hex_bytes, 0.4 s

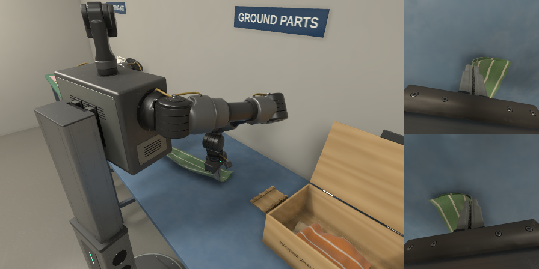R 62 739 903, 10 98 14, -61 17 -77, 2. L -259 738 1155, 10 99 13, 61 -17 78, 2. Base. Camera 803, -1 49 87, 100 1 0

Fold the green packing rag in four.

8009A28E689080A800FFF8036618E376A800800FFF800800800
